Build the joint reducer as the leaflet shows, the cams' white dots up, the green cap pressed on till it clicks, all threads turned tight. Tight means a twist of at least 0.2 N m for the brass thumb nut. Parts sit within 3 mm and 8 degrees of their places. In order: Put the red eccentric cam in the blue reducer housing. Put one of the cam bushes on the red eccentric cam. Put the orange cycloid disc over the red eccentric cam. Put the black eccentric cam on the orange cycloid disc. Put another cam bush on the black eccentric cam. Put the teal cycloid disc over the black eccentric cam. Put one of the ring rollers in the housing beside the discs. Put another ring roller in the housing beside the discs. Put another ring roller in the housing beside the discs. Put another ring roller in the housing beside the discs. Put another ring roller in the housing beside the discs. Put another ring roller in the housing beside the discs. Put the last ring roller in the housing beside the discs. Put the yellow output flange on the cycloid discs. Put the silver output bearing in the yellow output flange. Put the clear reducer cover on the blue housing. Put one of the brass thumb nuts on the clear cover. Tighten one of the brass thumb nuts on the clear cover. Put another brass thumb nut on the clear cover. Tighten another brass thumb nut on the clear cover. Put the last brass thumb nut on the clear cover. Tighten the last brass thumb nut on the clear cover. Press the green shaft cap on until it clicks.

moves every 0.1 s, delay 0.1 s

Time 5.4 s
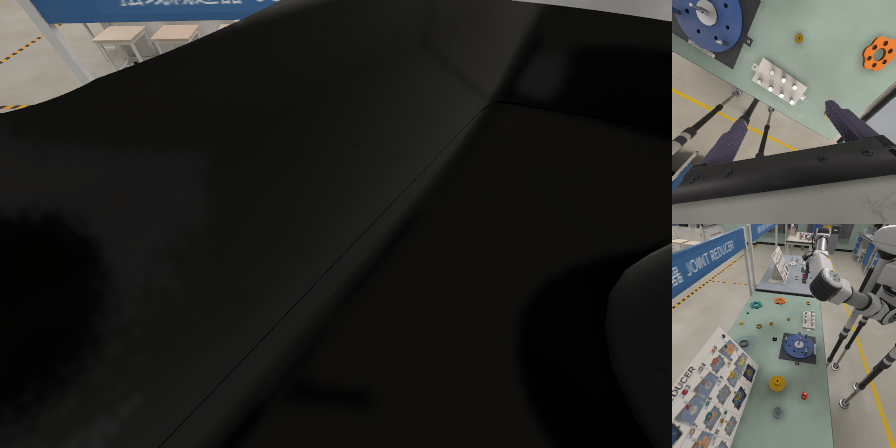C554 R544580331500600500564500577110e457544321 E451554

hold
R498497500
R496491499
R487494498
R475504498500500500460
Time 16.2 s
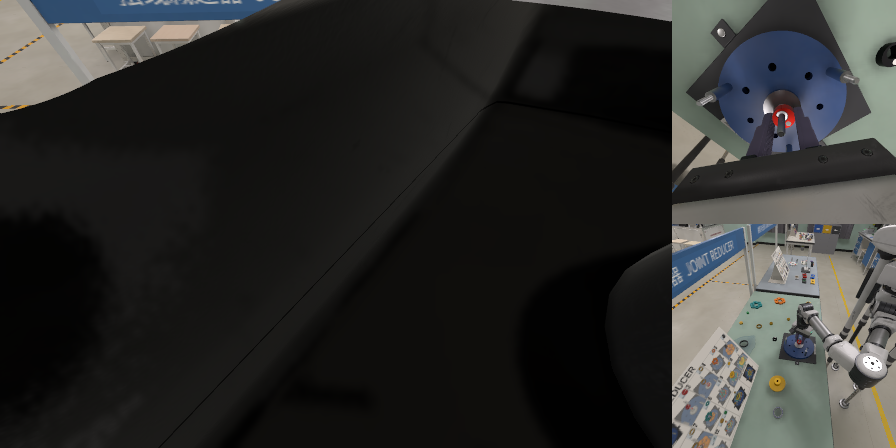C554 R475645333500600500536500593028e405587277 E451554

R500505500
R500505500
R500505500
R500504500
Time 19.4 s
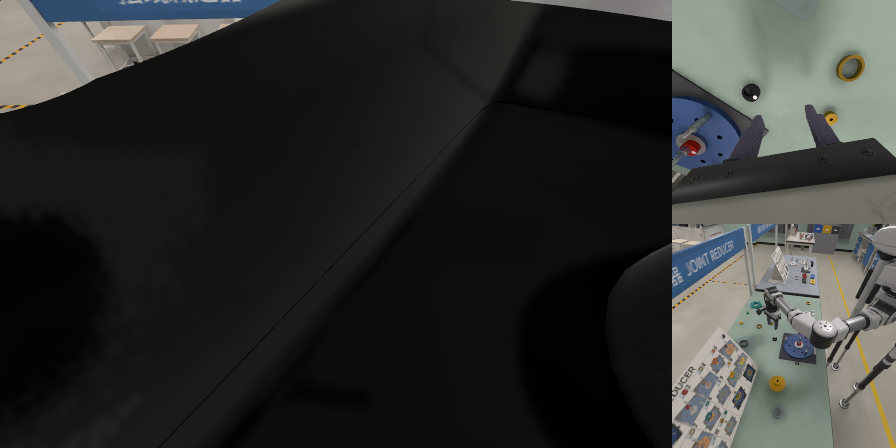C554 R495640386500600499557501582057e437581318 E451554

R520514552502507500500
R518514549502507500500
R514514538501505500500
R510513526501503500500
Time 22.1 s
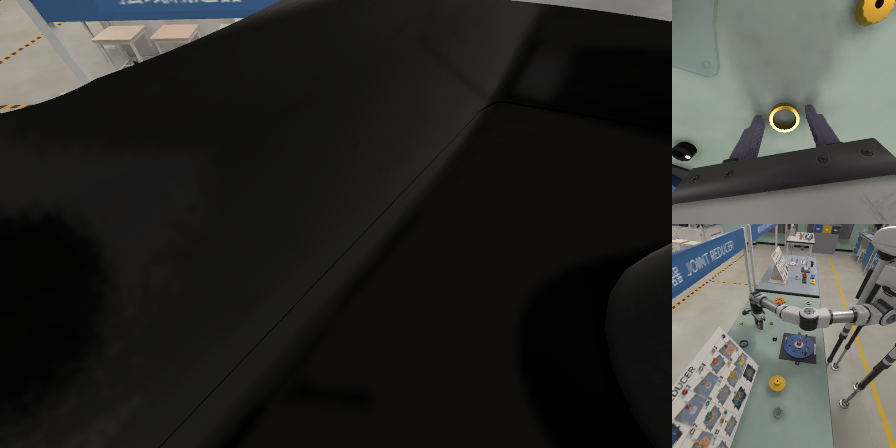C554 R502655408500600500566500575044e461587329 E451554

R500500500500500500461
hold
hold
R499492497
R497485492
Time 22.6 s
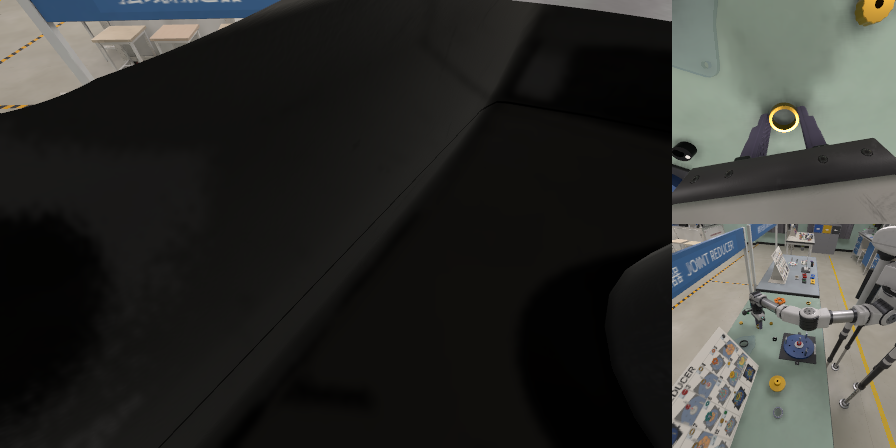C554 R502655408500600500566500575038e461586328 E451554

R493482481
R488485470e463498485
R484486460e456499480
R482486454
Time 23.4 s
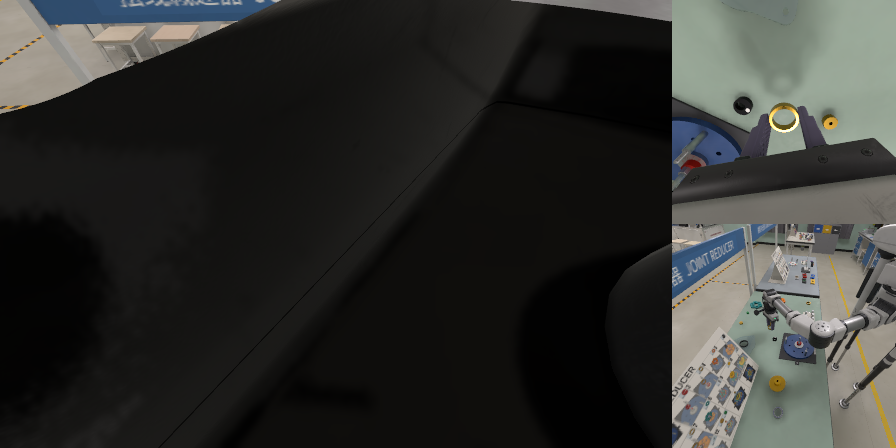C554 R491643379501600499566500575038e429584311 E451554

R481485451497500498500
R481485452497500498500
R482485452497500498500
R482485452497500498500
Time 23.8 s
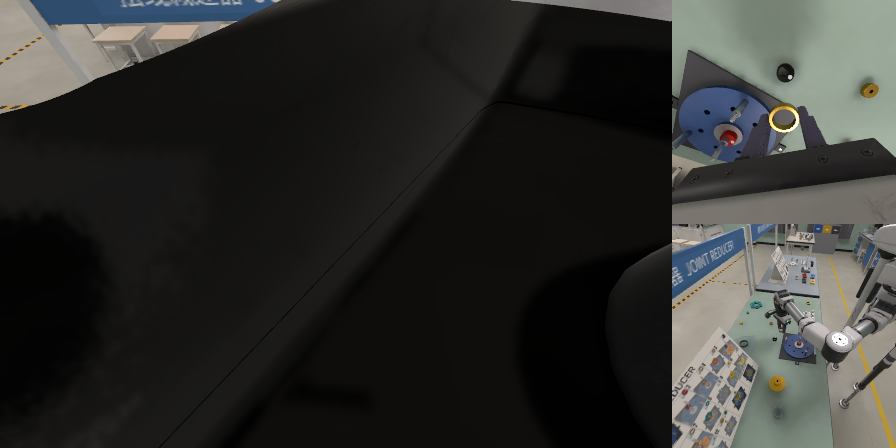C554 R484636359504600497566500575038e415582297 E451554

R482486452497500498500e475503462
R482489454497500498500e477503461
R486495462497500497500
R489503473497500498500
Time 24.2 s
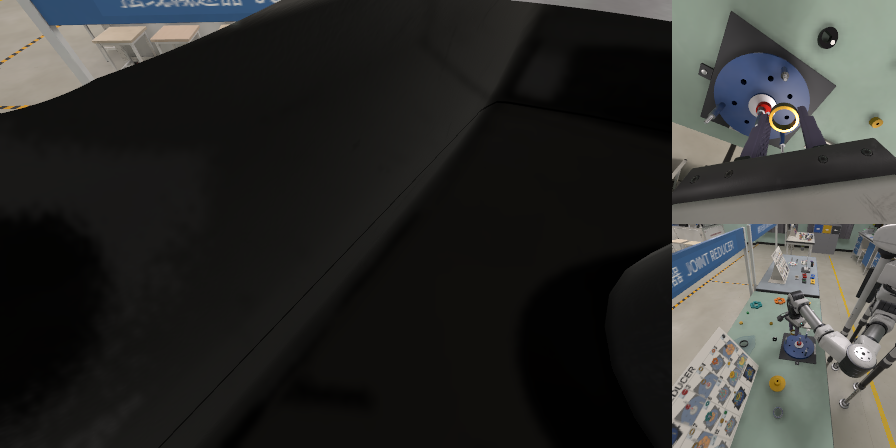C554 R477631340507600494566500575038e406583281 E451554

R494514484497500498500
R497523492498500498500
R498529497
R499528500
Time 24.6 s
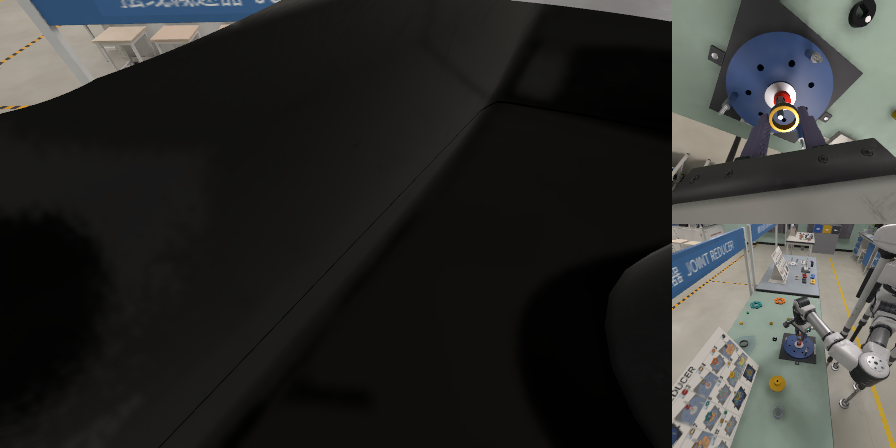C554 R475638334511599491566500575038e404588276 E451554

R500518500
hold
R500500500500500500500
hold
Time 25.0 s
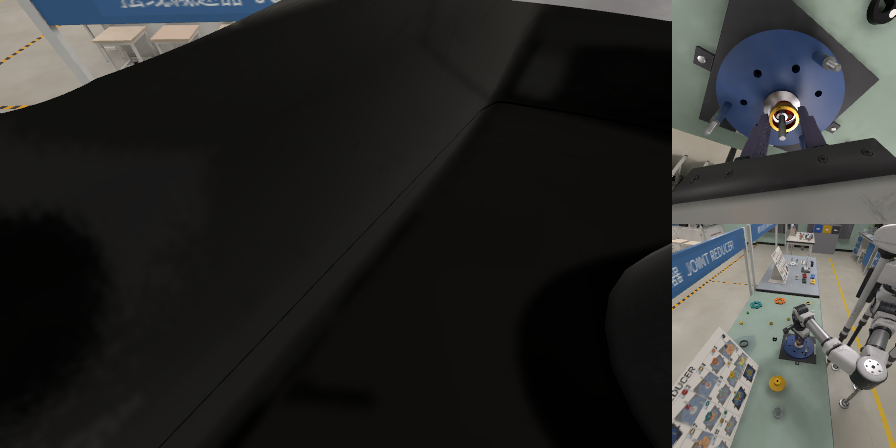C554 R474644334511599491566500575038e404590275 E451554

hold
R500500500
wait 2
R500501500
R500502500
R500503500500500499500
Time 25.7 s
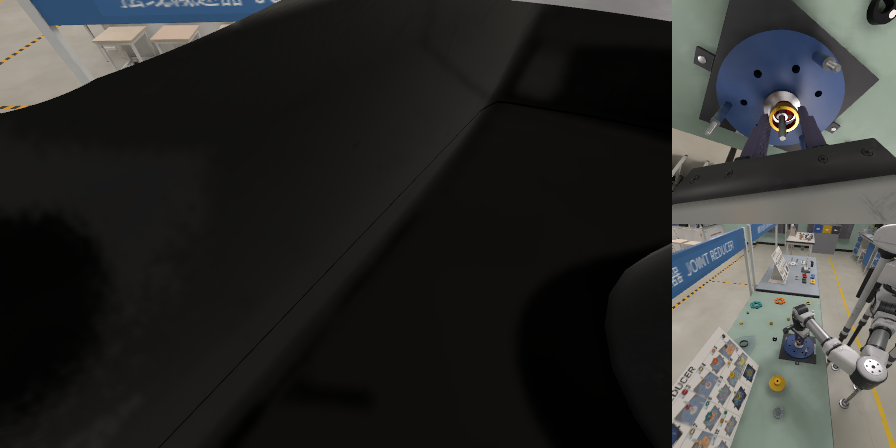C554 R474645334511599491566500575038e404590275 E451554

R500503500
R500503500
R501502499
hold
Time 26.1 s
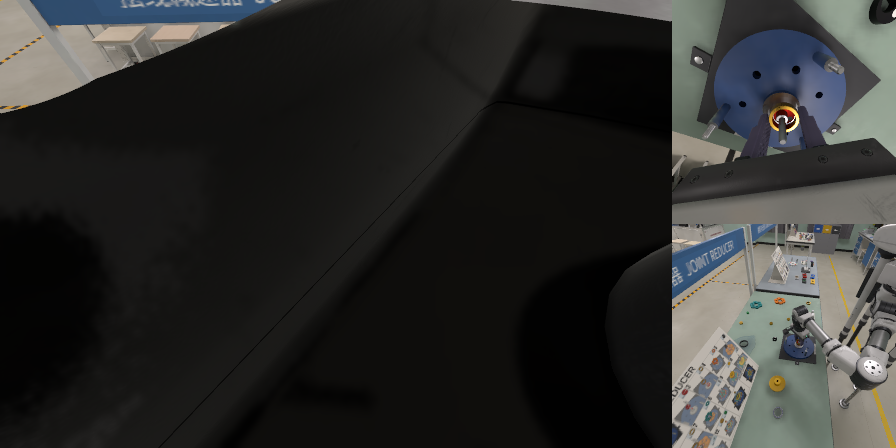C554 R474646334511599491566499576038e404591275 E451554

R501501499501500501500
R501502500502500502500
R500503500504500504500
R499504500505500506500
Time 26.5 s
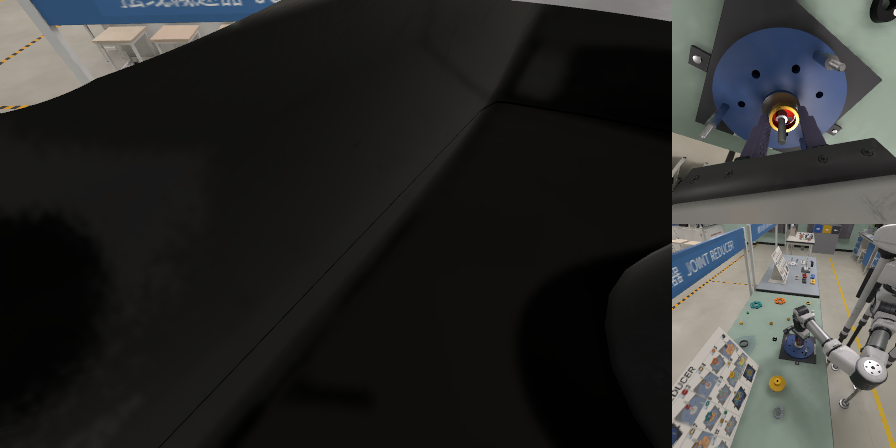C554 R475646334509599493566499575038e404591275 E451554

R500504500505500506500
R500503501504500505500
R500504500503500503500
R500504500
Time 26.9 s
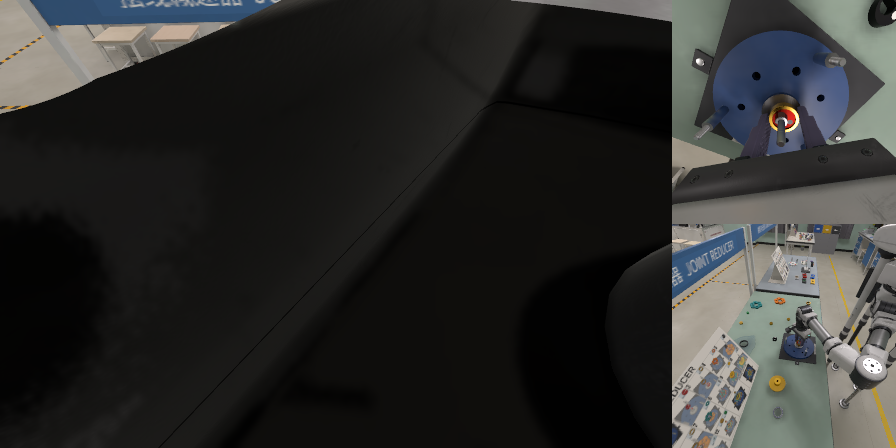C554 R475648334501600500566499575038e405589276 E451554

hold
hold
R500501500500500500510
hold
hold
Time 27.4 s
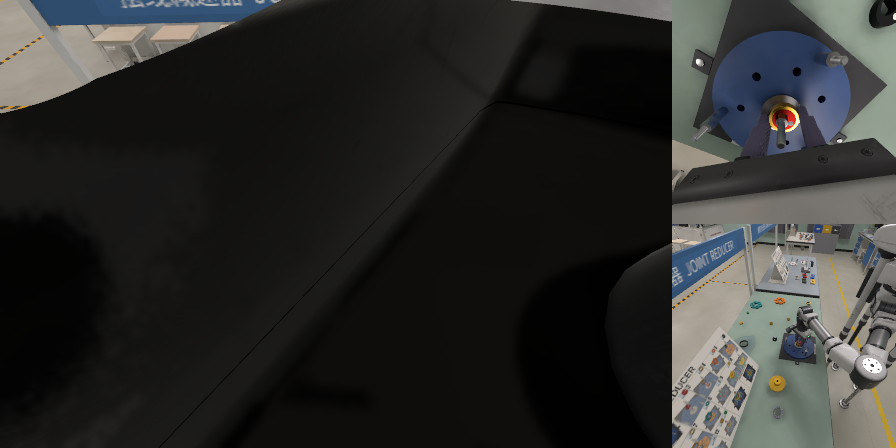C554 R475649334501600500565499576040e405589276 E451554

hold
hold
hold
R500490500e500499501
R500479500499500501500
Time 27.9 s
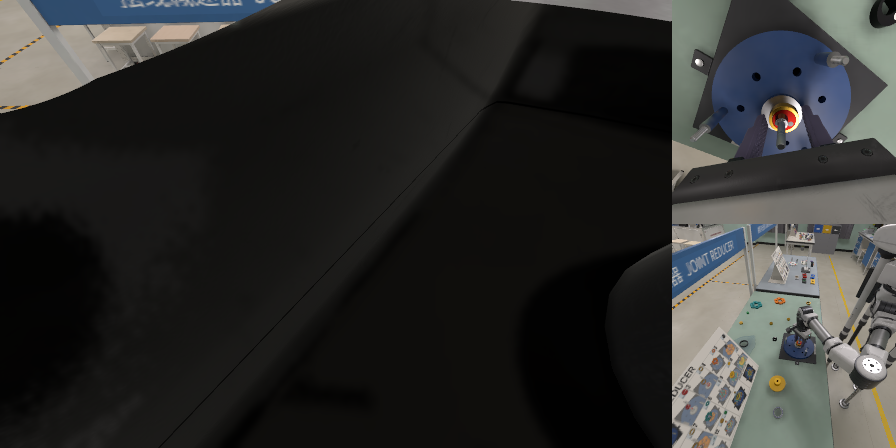C554 R475647334501600500565499576048e404589276 E451554

R501470500
R501466500
R500468499
R500475499
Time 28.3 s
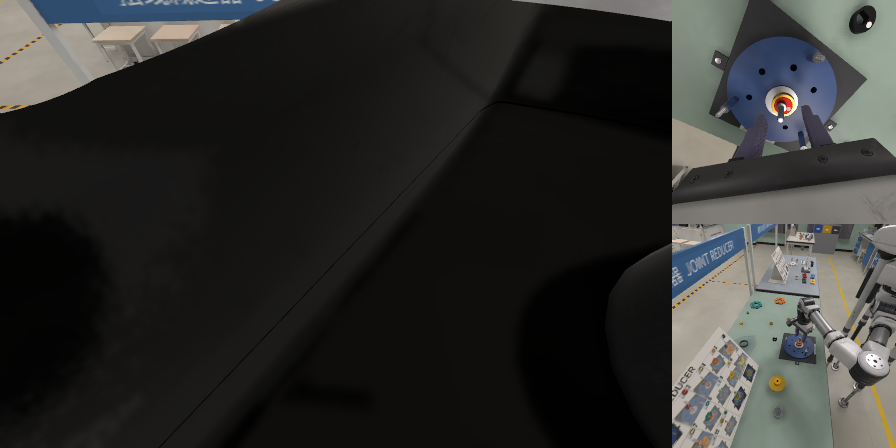C554 R475633334500600500565500576048e404581278 E451554

R500486500
hold
hold
hold
B500499496
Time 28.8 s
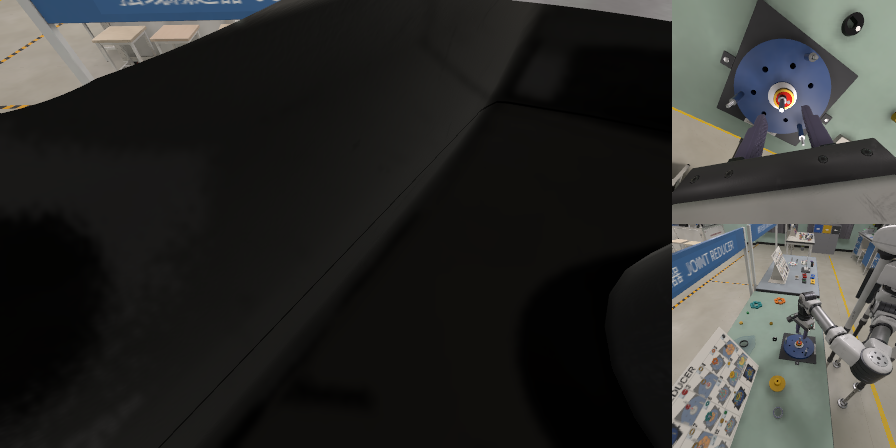C554 R475630334500600499565500576048e405579278 E451554

B500495486
B499489471
B498483456
B497478444
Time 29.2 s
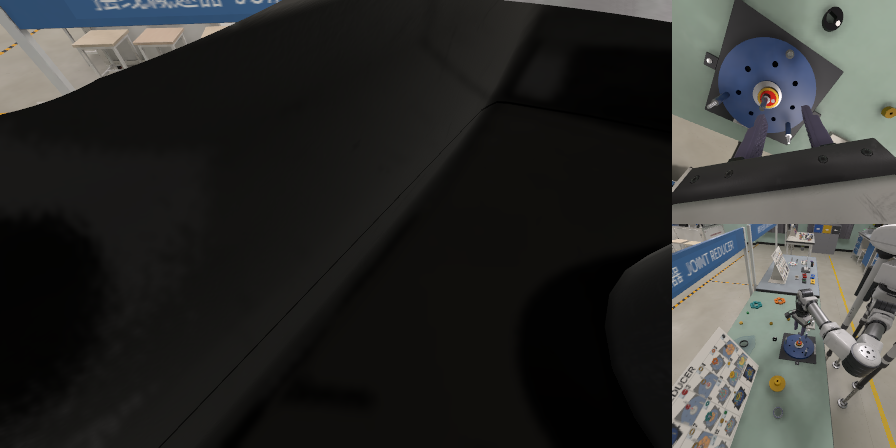C554 R475630334500600500565500576048e405579278 E451554

B497475435
B497474430
B497474429
B497475432
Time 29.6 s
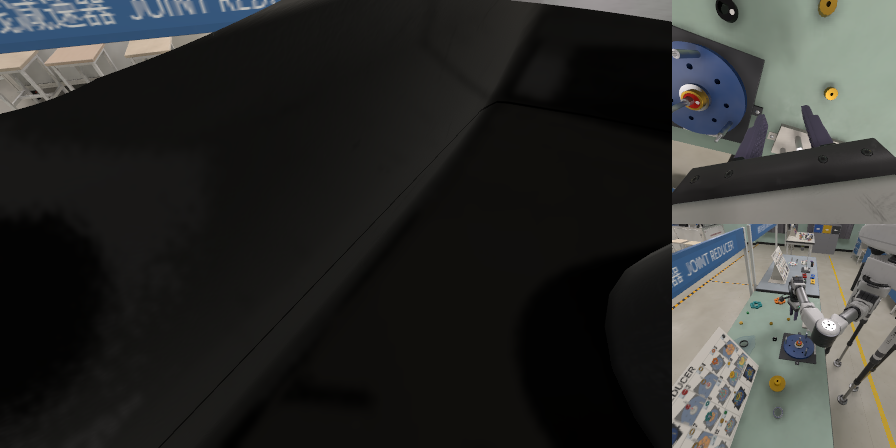C554 R475630333500600499565500576048e402579273 E451554

B497477439
B498481449
B498486461
B499492476
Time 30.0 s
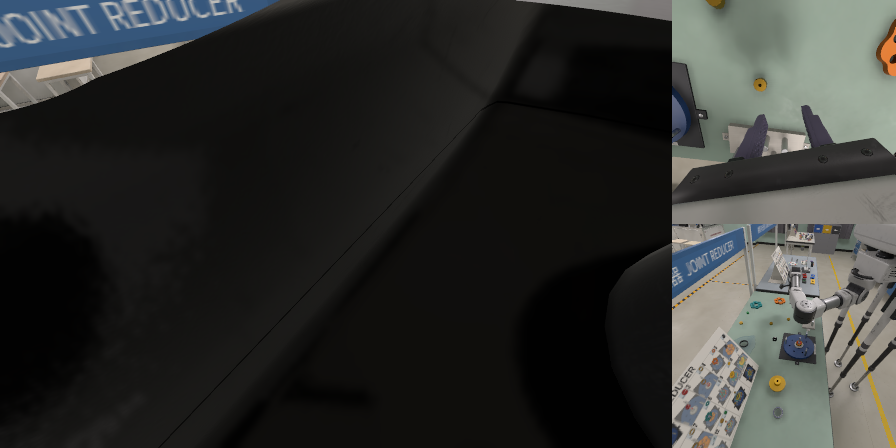C554 R475630333500600499565501576048e404579278 E451554

hold
hold
hold
hold
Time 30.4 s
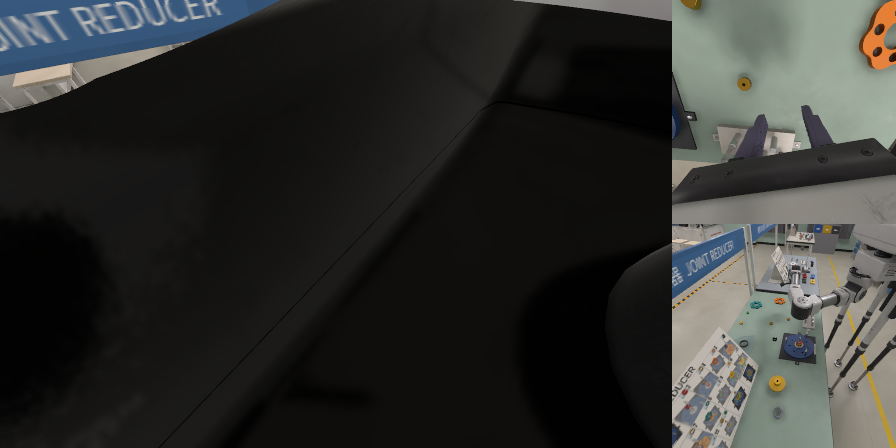C554 R475630334500600499565500576048e405579278 E451554

hold
E504499
E524497
E555493
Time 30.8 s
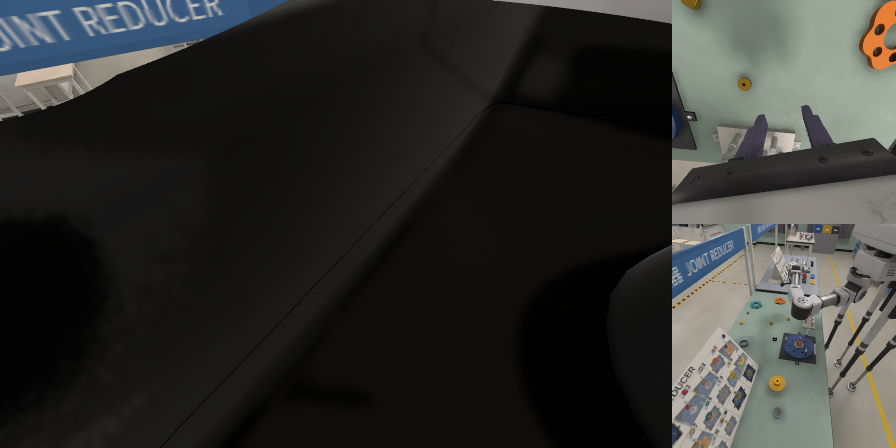C554 R476630334500600499566500575048e405579279 E451554

E589488
E614485
E621483
E609485
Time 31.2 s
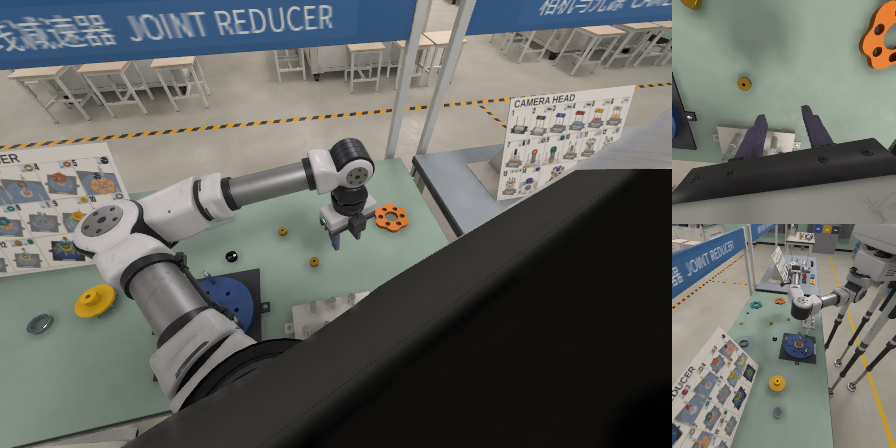C551 R520631334500600499591500541048e433580314 E476551

E579489
hold
hold
hold
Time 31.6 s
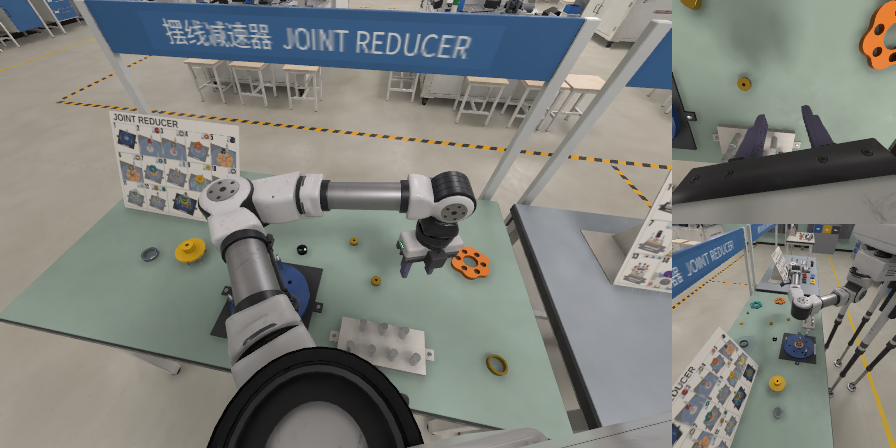C548 R547632325500600500599500515048e458581328 E491549

hold
hold
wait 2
R502494501500499500500
R506490503500498500540
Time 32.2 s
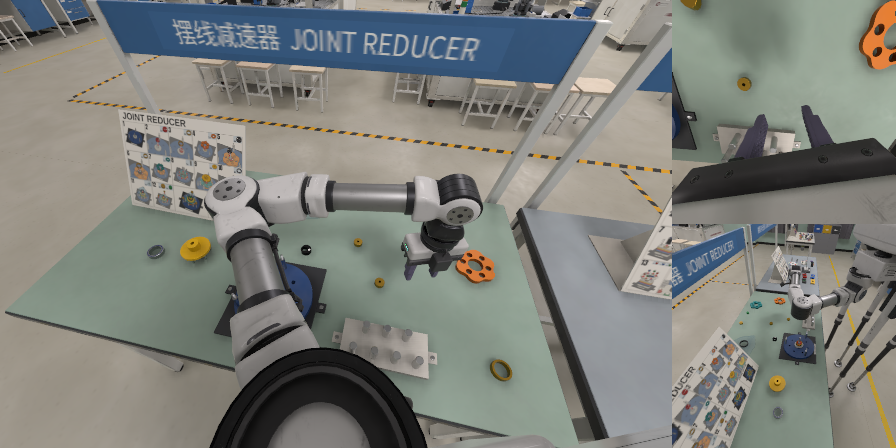C548 R548632325500600500599500515048e459581329 E491549

R516496507500495499540
R526506511500492500540
R536513515500489500540
R542516518500486500540
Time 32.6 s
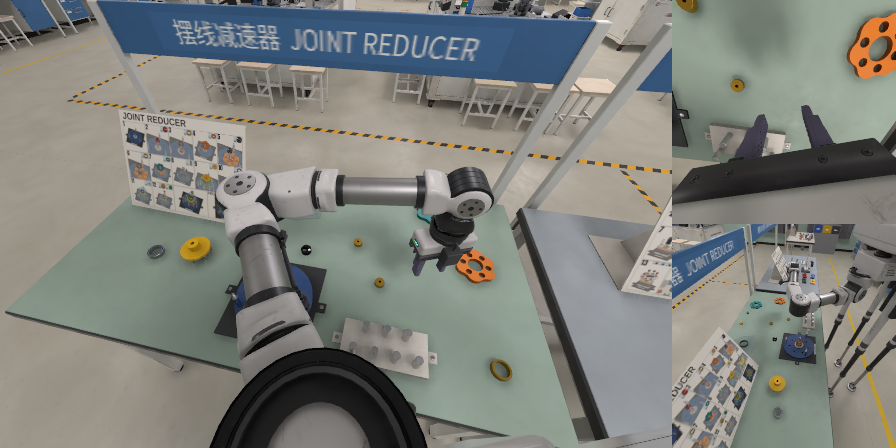C548 R556631328500600499597501523055e469580333 E491549

R545519519501485499540
R546519519501485499533
R546519519500485500500e545511507
R546519520500485499500e543513504
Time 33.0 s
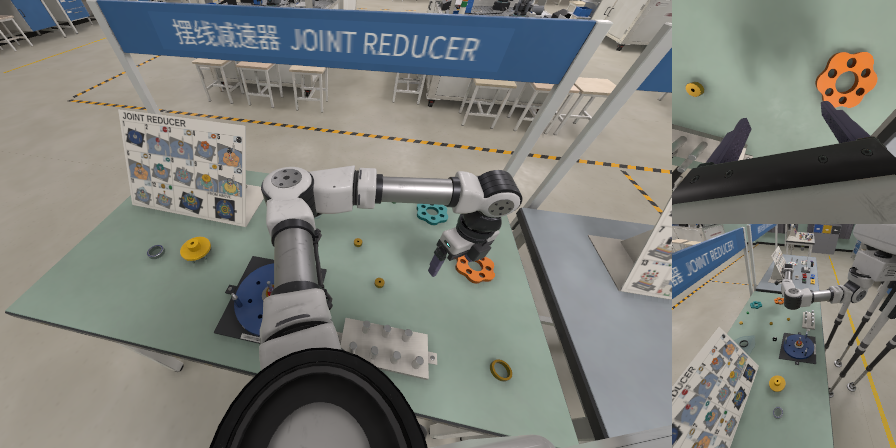C548 R572638335500600500591500541106e482582336 E491549

R545519520501485499500
R543519518501486499500
R534518514501489500500
R522516510501493499500
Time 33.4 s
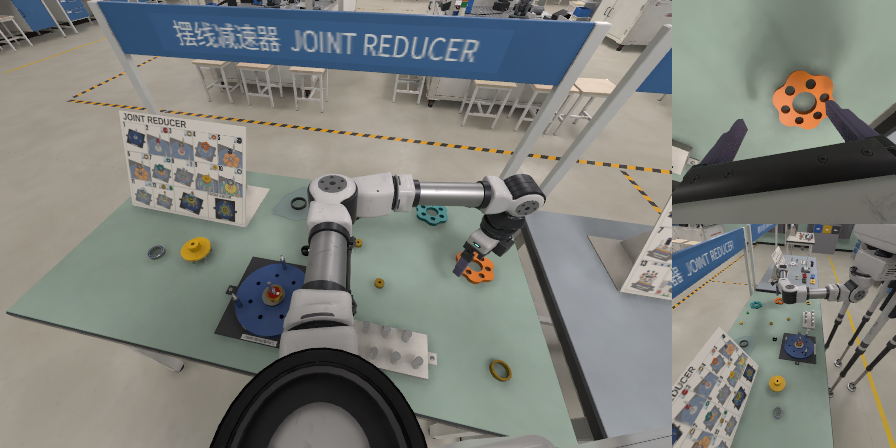C548 R591647343500600499580501559110e501587338 E491549

R510510505
R503504502500499499500
hold
hold
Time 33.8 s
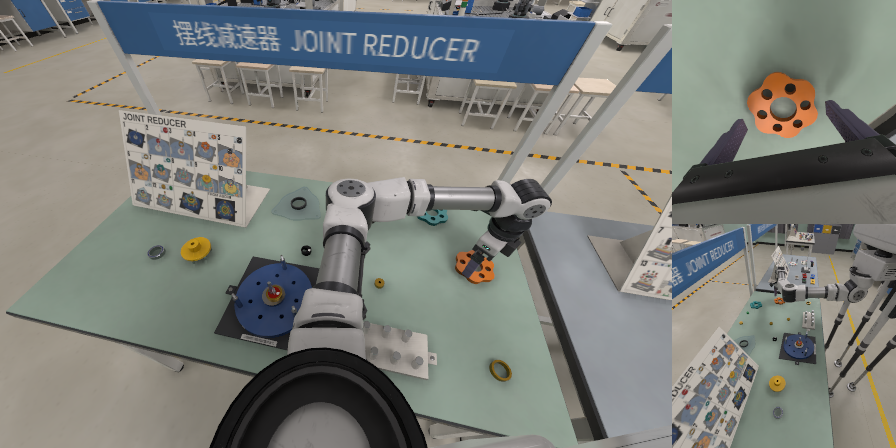C548 R597651346500600500576500565110e507589337 E491549

hold
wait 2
R500506500
R499513500
R499515500
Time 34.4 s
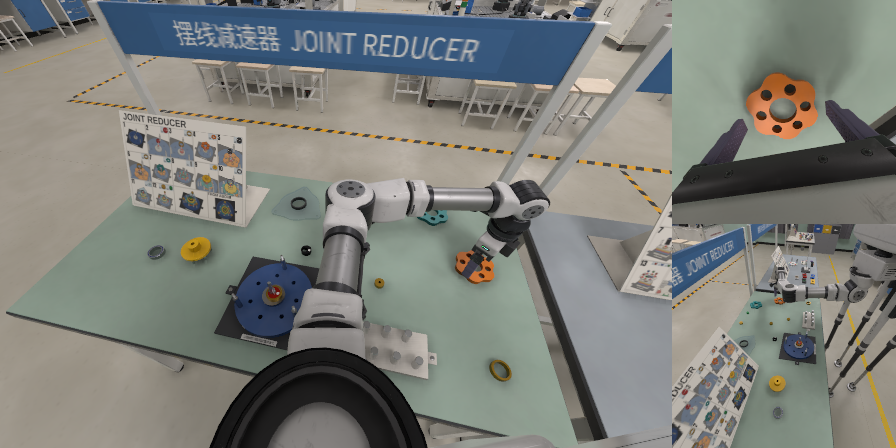C548 R597653346500600500576500564110e507589337 E491549

R500513501
R500508500
hold
R500500500
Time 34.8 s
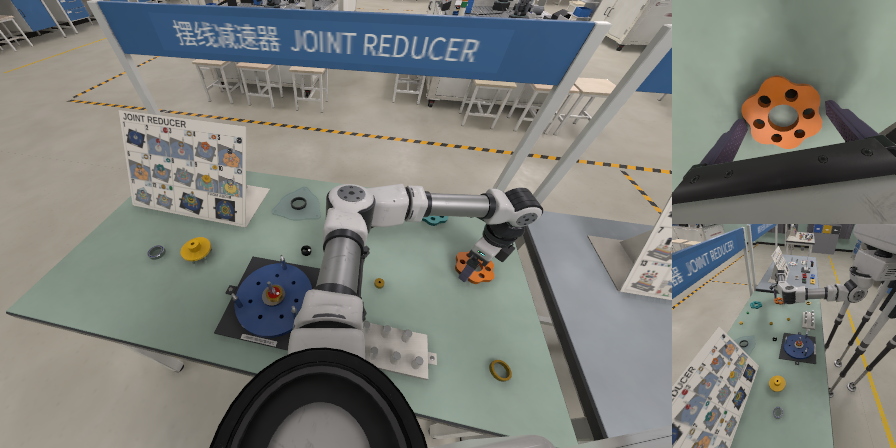C548 R596658346500600500576500564110e507592337 E491549

R500500500500500500460
R500500500500500500460
R500500500500500500460
hold
R500500500500500500460
R500500500500500500460
R500500500500500500490
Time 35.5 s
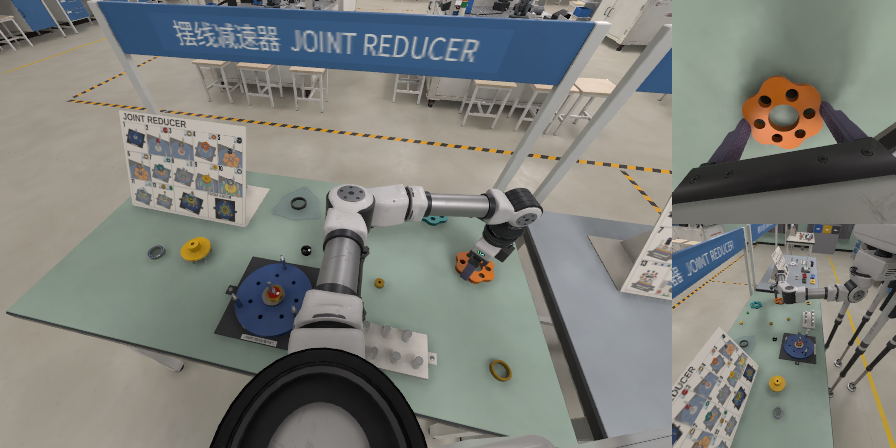C548 R596658346500600500576500564095e507592337 E491549

R500500500500500500490
R500500500500500500490
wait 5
R497493499
R491486498
R477484496500499500500
R463488494500499501500
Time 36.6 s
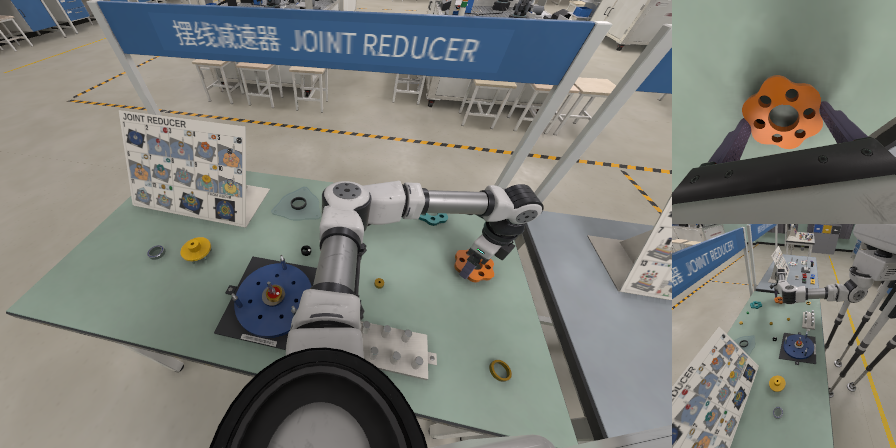C548 R592653345501600500576500565095e502590337 E491549

R453490493500498501500e455498500
R448491491e447501496
R445490490
R445489490499498500500
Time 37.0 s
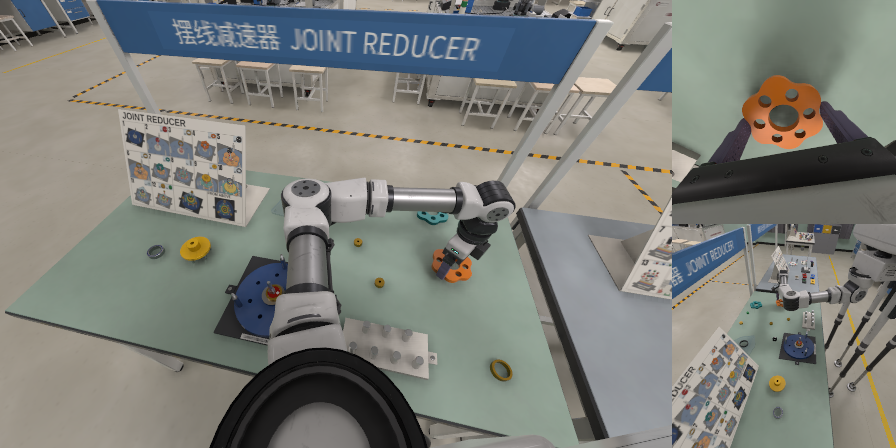C548 R571649341501600500575499566095e481589336 E491549

R445491490
R445491491499498500500
R445490491499498500500
R445490490498498500500
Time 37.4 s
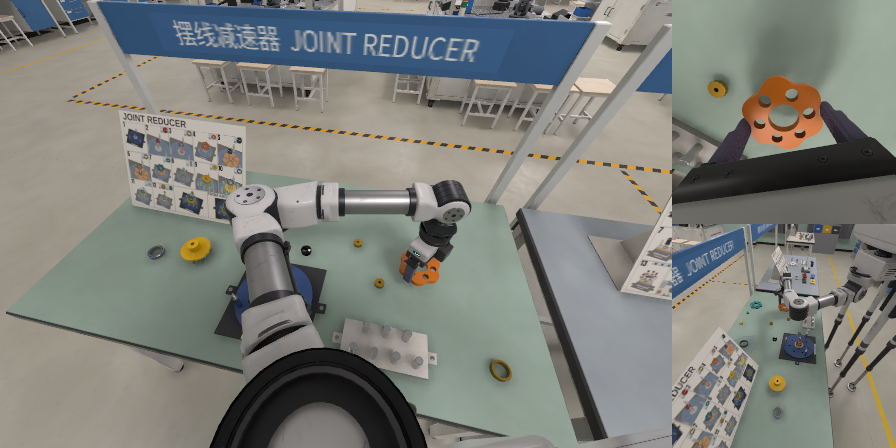C548 R548645337501600500573499569095e458587328 E491549

R445490490498499499500e447499468
R445490491498499499500e449500464
R445490491498498499500e452499460
R445490490498498499500e455496456
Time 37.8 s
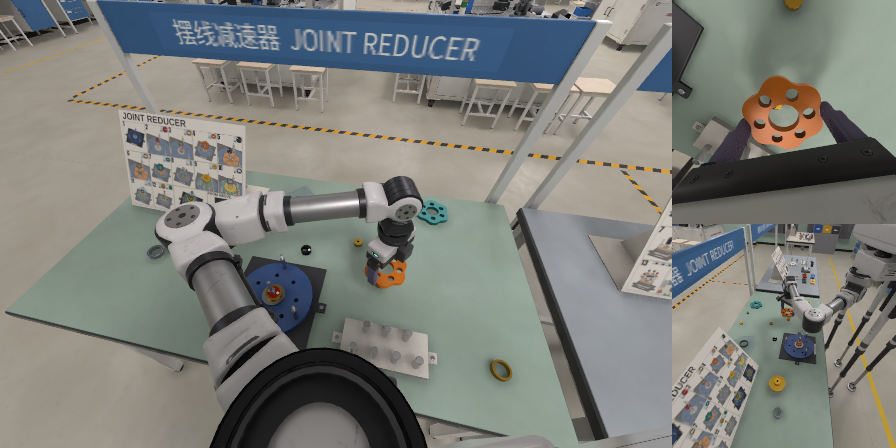C548 R528640334503600498572499570095e441586317 E491549

R445490490498498499500e456497451
R445490490498498499500e462499449
R445489491
R445490491498499499500
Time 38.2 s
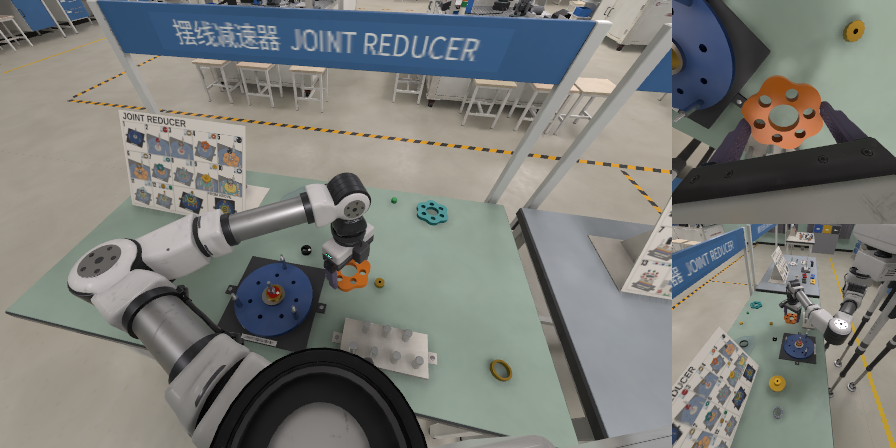C548 R506636329505600496570499572095e423585297 E491549

R445490490498498499500
R446490490498498499500
R446492490498498499500
R447495491
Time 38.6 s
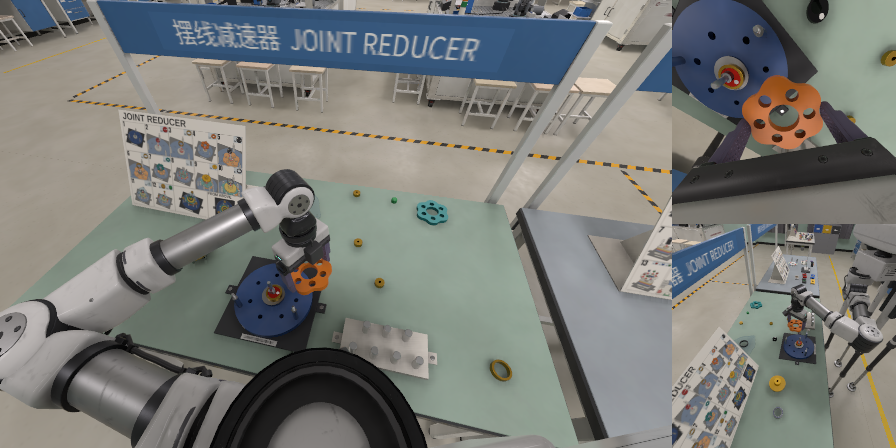C548 R480632325508599493568500574095e410584267 E491549

R453499492499498499500e494505458
R462504494498499499500
R476513496
R488521498499500500500
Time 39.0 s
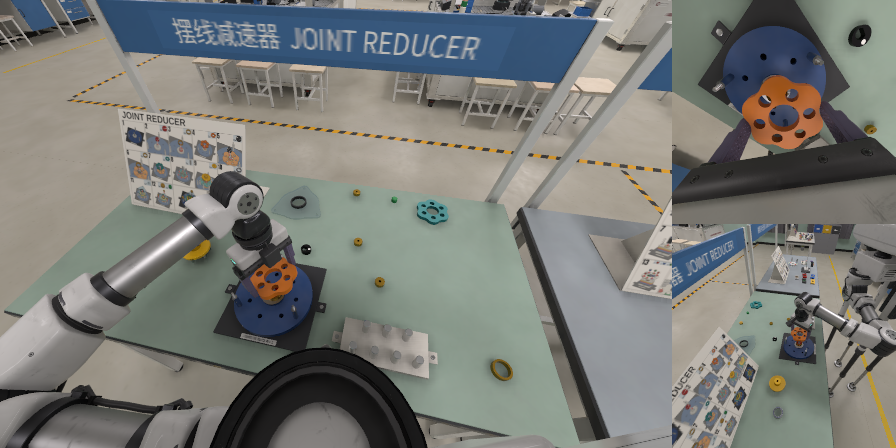C548 R464633322510599491567500575095e408586252 E491549

R496528500
R499530500
R500520500
hold
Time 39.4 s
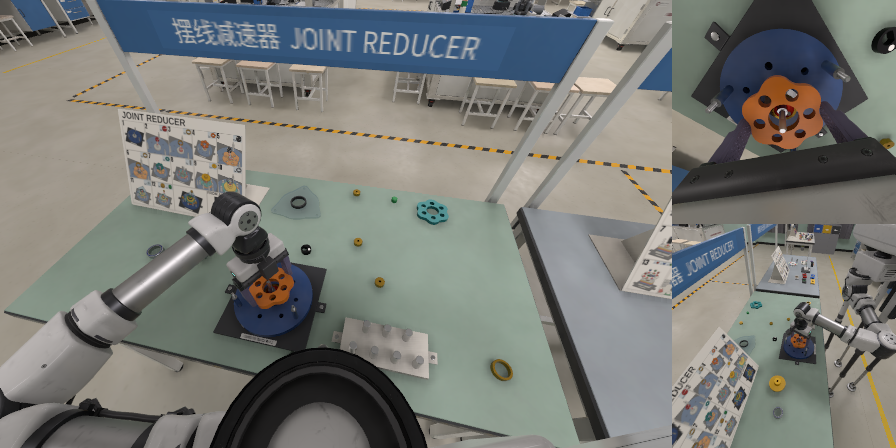C548 R463643321510599491567500575095e409590251 E491549

hold
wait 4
R500501500
R500503500500499499500
R501504500
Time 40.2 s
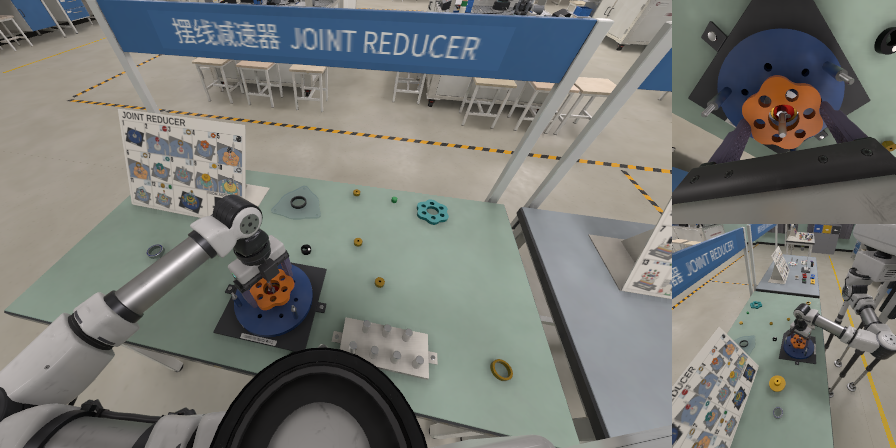C548 R463644322510599491567500575095e409591251 E491549

R500504500
R501503500501500499500
R501502499
R501501499500500500500
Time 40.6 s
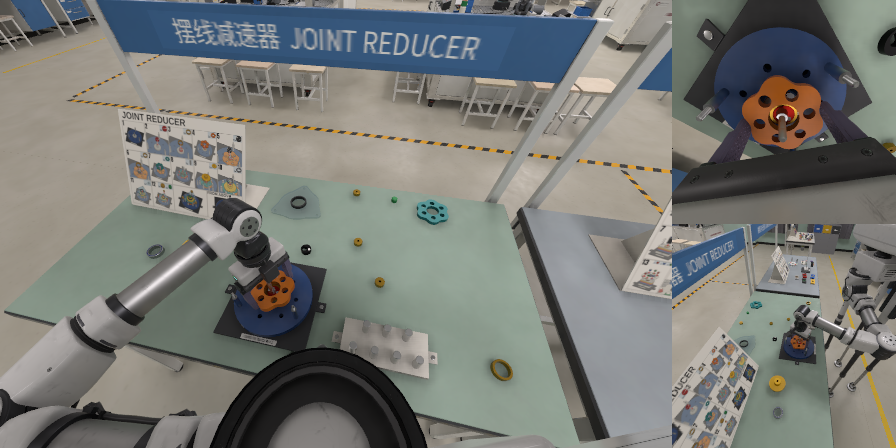C548 R463646322511599492566498575095e409593249 E491549

R501501499500500501500
R501502500501500502500
R500503500504500504500
R499503500505500505500
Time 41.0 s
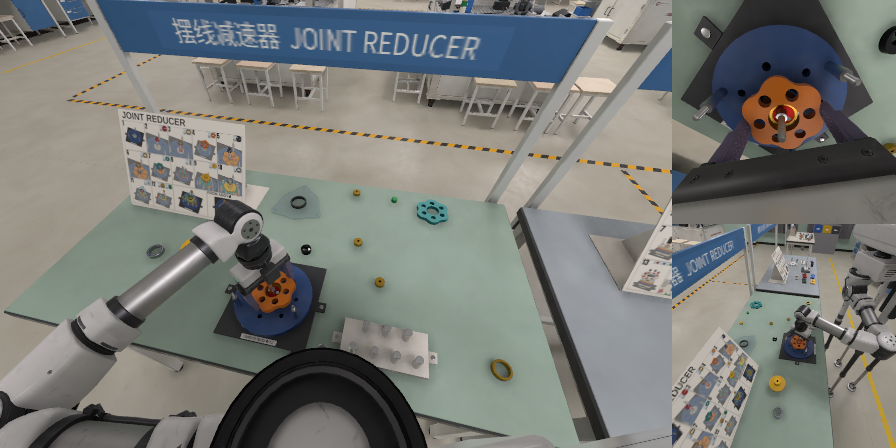C548 R463647321509599493566499575095e409592249 E491549

R499503500505500505500
R500504501504500504500
R500504500503500503500
R500503500501500502500
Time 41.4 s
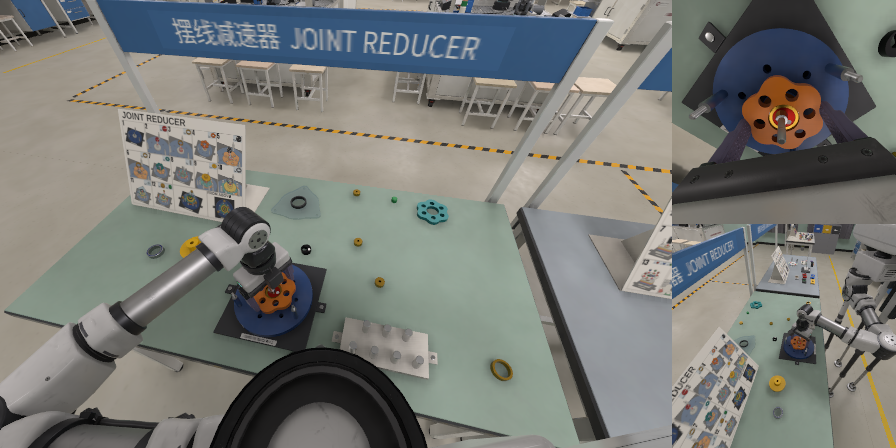C548 R463648321503600499566498575095e409592249 E491549

hold
hold
hold
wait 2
R499501500
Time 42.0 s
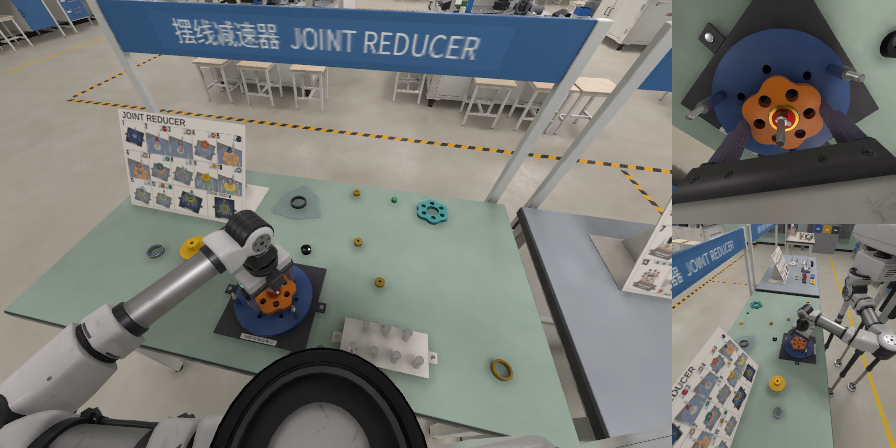C548 R463649322501600500566499575095e409592249 E491549

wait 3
R499501500500500500510
R499501500500500500509
hold
R500501500
hold
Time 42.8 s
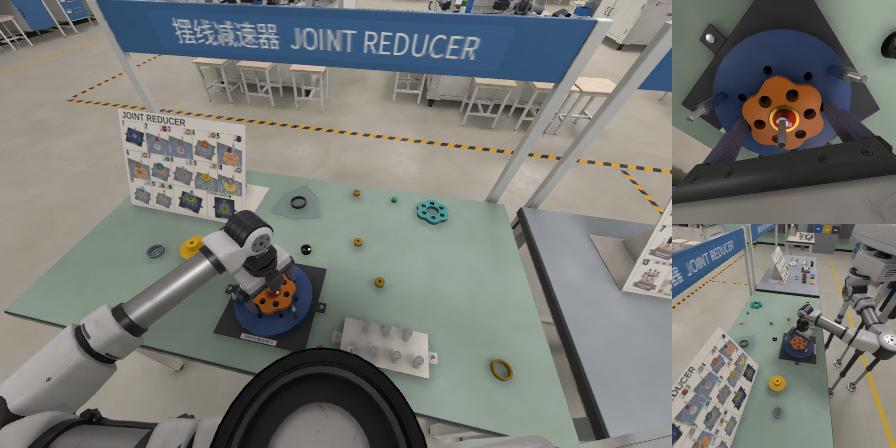C548 R463649321501600500566499575104e409592248 E491549

hold
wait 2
R501486500e500495502
R503471501499499501500e499487509
R506462504499498501500e498483514
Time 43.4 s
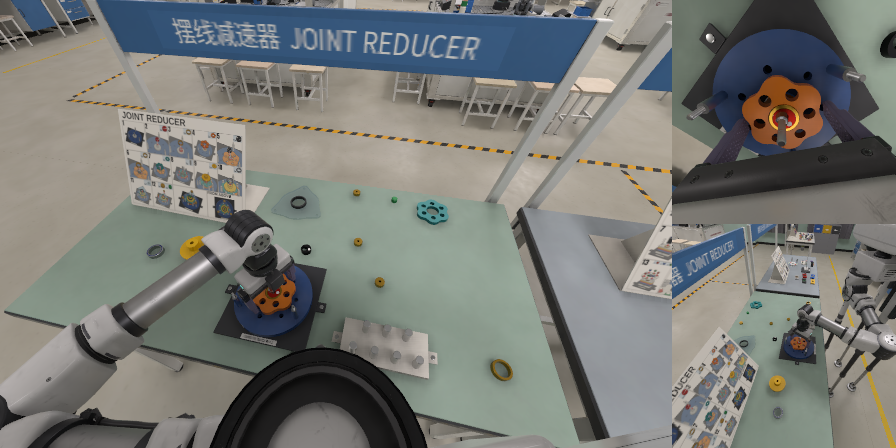C548 R463646321501600500566499575104e409590250 E491549

R510463507499496500460
R514473512500493500460
R519487517500491500460
R523497525500488500500
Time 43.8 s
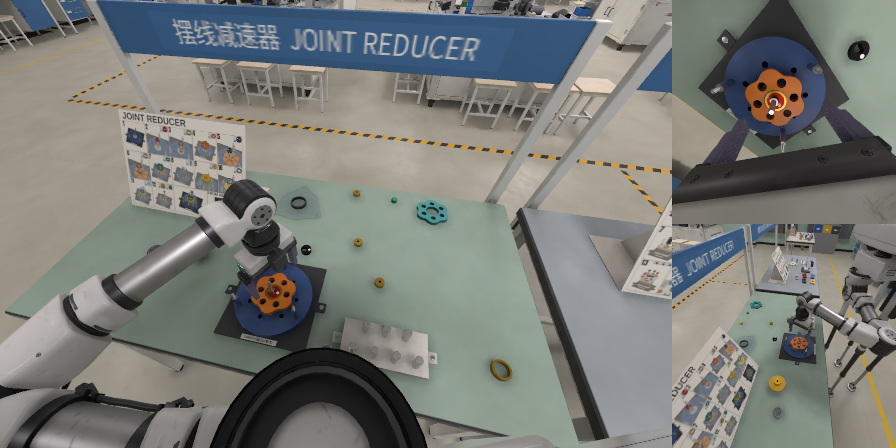C548 R468633325500600500560500580103e409584260 E491549

R525504533500485500460
R522514538501484500466
R517523540501484500500
R511529543501484500500e515515536
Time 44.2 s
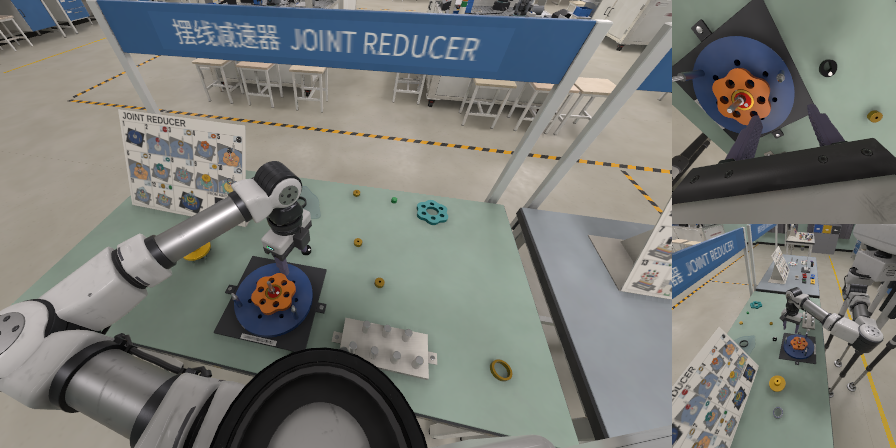C548 R477636339500600499542500591064e414585279 E491549

R505531544501484500500e516518532
R501530536501487500500
R499525525501491500500
R498515513
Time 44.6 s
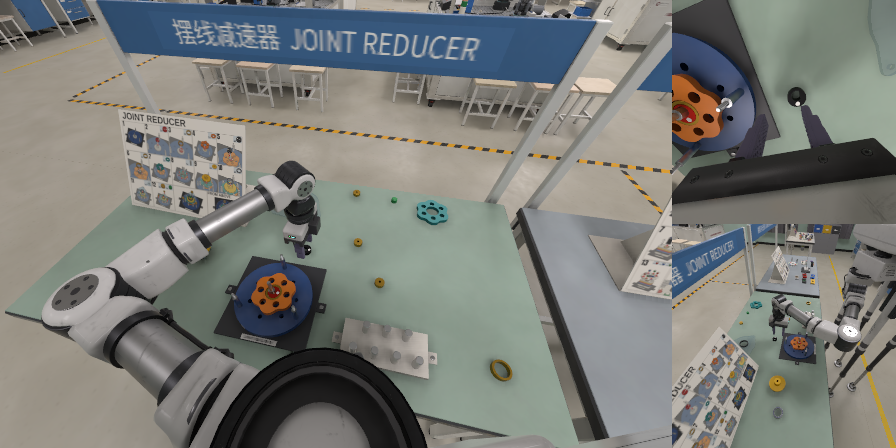C548 R479647354500600499524501597047e418590288 E491549

hold
hold
hold
R500500500
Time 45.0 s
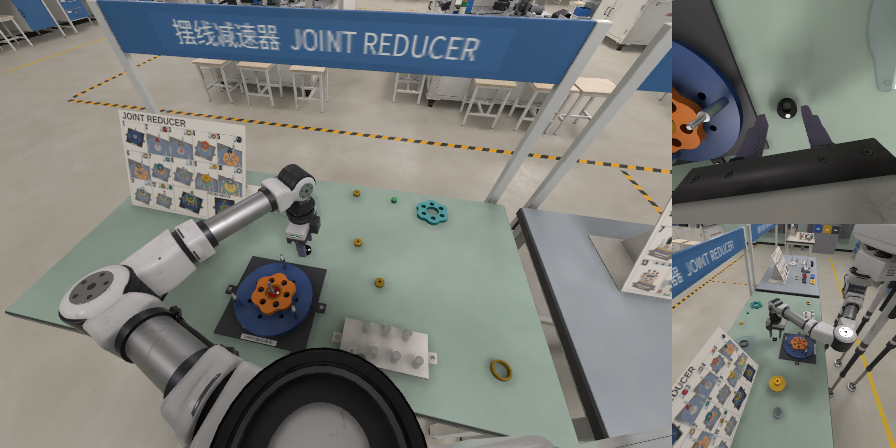C548 R479651357500600500520500598047e419592290 E491549

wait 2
R500506502
R500512504
R500514504
R500511502
